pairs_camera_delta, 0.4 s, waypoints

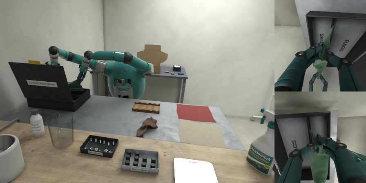R -697 -113 1505, -10 93 36, 16 -34 93, 0, tips 0 -10 145, 12 3 147, -12 3 146. L -480 -92 1472, -42 82 38, -16 34 -92, 0, tips 0 11 145, 12 -1 147, -12 -3 145. Base. Camera 621, 3 -93 -36

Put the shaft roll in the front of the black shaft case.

R: position x=-3 y=+46 z=+30 rotation rx=+0.0 ry=+0.1 rz=+0.0 thumb thumb_x=+0 thumb_y=+17 thumb_z=-8 index index_x=+0 index_y=-14 index_z=-7 middle middle_x=+0 middle_y=-13 middle_z=-7 | L: position x=-3 y=+47 z=+30 rotation rx=-0.1 ry=+0.4 rz=-1.0 thumb thumb_x=+0 thumb_y=-17 thumb_z=-9 index index_x=+0 index_y=+16 index_z=-8 middle middle_x=+0 middle_y=+8 middle_z=-4 | base forward=+0 left=+0 turn_left=+0.0
